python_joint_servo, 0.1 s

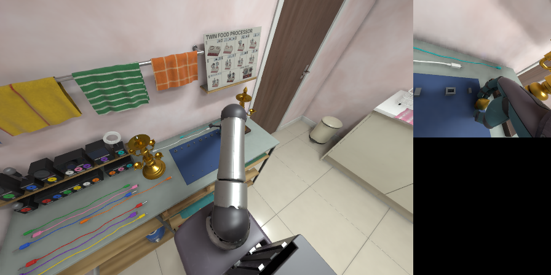R joints 37 69 1 69 9 4 -10, 616 -395 848, 2 -1 -100, 81 -58 2, 27, tips 15 25 124, 23 68 125, 7 67 125, -10 40 66, -22 39 59. Torso joints 769. Base. Camera 11 111 1654, 58 -35 -74, -52 -86 0
arm.servo_j([0.652, 1.197, 0.012, 1.207, 0.151, 0.065, -0.177])
arm.gripper.move(0.027)
arm.move_thumb(0.015, 0.025, 0.124)
arm.move_index(0.023, 0.068, 0.125)
arm.move_middle(0.007, 0.067, 0.125)
arm.move_ring(-0.010, 0.040, 0.066)
arm.move_little(-0.022, 0.039, 0.059)
torso.move(0.769)
base.move(0.000, 0.000, 0.000)

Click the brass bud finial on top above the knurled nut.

arm.gripper.move(0.021)
arm.move_thumb(0.015, 0.028, 0.124)
arm.move_index(0.023, 0.064, 0.125)
arm.move_middle(0.007, 0.062, 0.125)
arm.move_little(-0.021, 0.039, 0.059)
